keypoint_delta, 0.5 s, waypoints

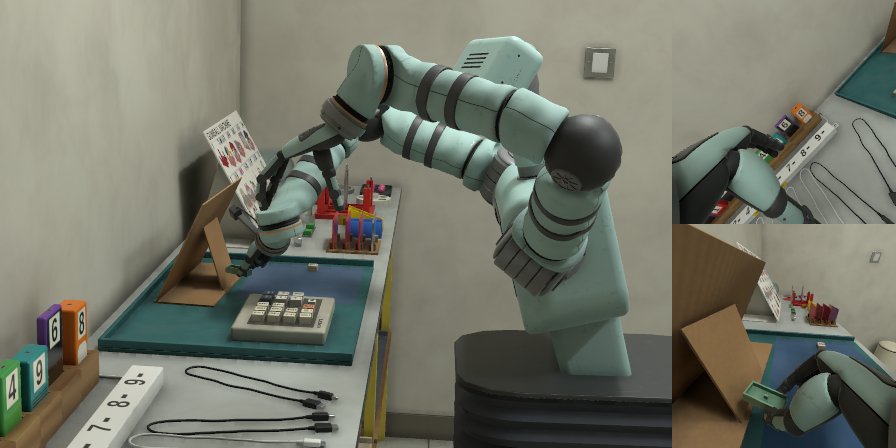R -157 560 2091, -58 77 27, 43 0 90, 8, tips 13 24 104, 13 53 105, 6 37 56. L -37 300 1476, 0 100 0, 100 0 -9, 81, tips 13 10 103, 18 -89 104, 3 -90 105. Base. Camera 616, 1 22 98, 100 -3 0

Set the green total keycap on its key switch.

R500450531588547442565546431t501504499i500495498m500500499 L500500500 B500500500
